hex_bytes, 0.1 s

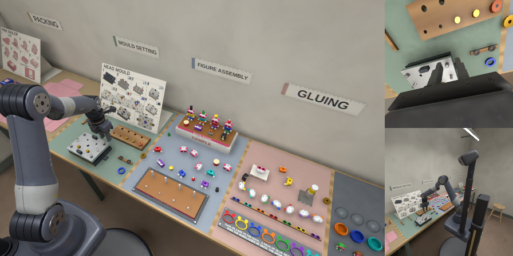R -429 840 699, 0 100 0, 89 0 -46, 33. Base. Camera 1736, 0 74 67, 100 0 0

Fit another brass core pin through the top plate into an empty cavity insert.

91C89981F800800800B27800800800
